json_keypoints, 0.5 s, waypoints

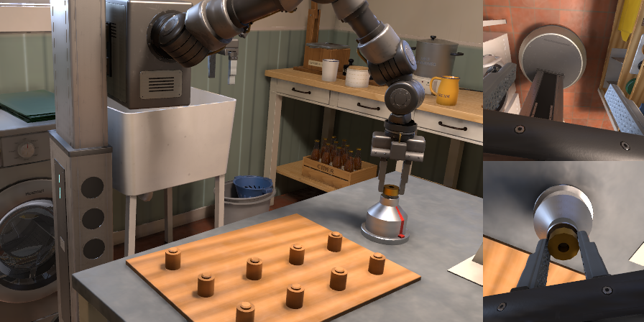R 393 -671 118, 0 0 -100, 71 -71 0, 34. L 316 -18 263, 0 0 -100, 0 -100 0, 110. Base. Camera -537 -1473 536, 52 80 -30, 85 -53 6
{"right": {"points": [393.2, -670.4, 238.3, 373.8, -651.7, 118.2, 412.3, -690.1, 118.3]}, "left": {"points": [316.3, -17.8, 382.5, 316.2, -82.8, 262.5, 316.3, 47.2, 262.6]}, "base": [0.0, 0.0, 0.000]}

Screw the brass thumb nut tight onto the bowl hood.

{"right": {"points": [394.4, -670.6, 237.8, 402.1, -649.9, 117.8, 385.7, -691.2, 117.9]}, "left": {"points": [315.9, -16.7, 382.9, 315.9, -81.7, 262.8, 315.9, 48.3, 262.9]}, "base": [0.0, 0.3, 0.000]}
